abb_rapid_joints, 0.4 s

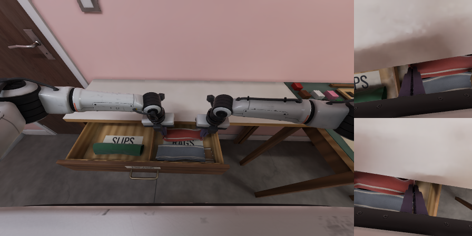R joints 75 38 -99 105 66 -69 73, 458 -137 737, 16 6 -99, -2 -100 -6, 4. L joints 82 25 -106 98 -109 66 -103, 467 68 738, 16 -6 -99, -4 -100 6, 3. Torso joints 314. Base. Head 0 52. Camera 145 0 1276, 61 0 -79, 0 -100 0
T_ROB_R: MoveAbsJ [75.4,38.0,-99.0,104.6,65.9,-69.5,73.3], vmax, fine, tool0;
T_ROB_R: g_MoveTo 4.2;
T_ROB_L: MoveAbsJ [81.6,25.0,-106.1,97.5,-109.3,66.0,-103.4], vmax, fine, tool0;
T_ROB_L: g_MoveTo 2.8;
Set_torso [313.7];
Set_base [0.0,0.0,0.0];
Set_head [0.0,52.1];

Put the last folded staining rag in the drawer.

T_ROB_R: MoveAbsJ [72.8,36.7,-100.0,101.8,62.9,-67.4,73.3], vmax, fine, tool0;
T_ROB_R: g_MoveTo 5.7;
T_ROB_L: MoveAbsJ [79.1,24.2,-107.4,95.0,-112.1,63.4,-103.5], vmax, fine, tool0;
T_ROB_L: g_MoveTo 4.4;
